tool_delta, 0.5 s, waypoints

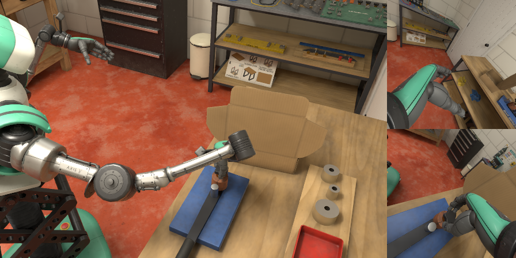R 95 776 719, 0 100 -1, -18 1 98, 32, tips 20 24 125, 23 71 125, 5 71 125, -10 43 56, -22 41 51. L -366 669 1220, 67 45 -59, -60 -14 -79, 96, tips 15 12 123, 21 -106 124, 4 -106 125, -13 -107 122, -28 -104 102. Base. Camera 891, 1 65 76, 100 -1 0

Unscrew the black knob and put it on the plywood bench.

R499501493500500500486t500512497i499492498m500495499r500500500l500500500 L500500500 B500500501
